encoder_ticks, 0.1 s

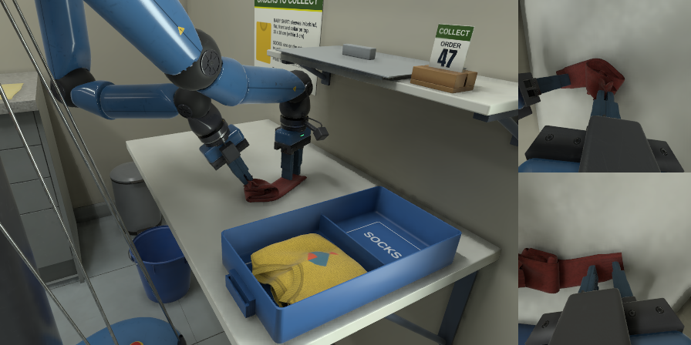R joints -33 38 42 0 -79 -92, 549 90 847, 0 1 -100, 82 57 1, 27. L joints -39 -12 108 -21 -75 -41, 413 48 872, 50 4 -87, -85 -15 -50, 4. Torso joints 764. Base. Camera 222 -693 1257, 26 86 -44, 96 -29 1
1673,2479,2524,2052,1147,999,27,1609,1916,3280,1812,1196,1586,4,764,0,0,2048

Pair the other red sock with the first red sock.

1671,2498,2485,2049,1162,1001,27,1609,1916,3280,1812,1196,1586,3,764,0,0,2048
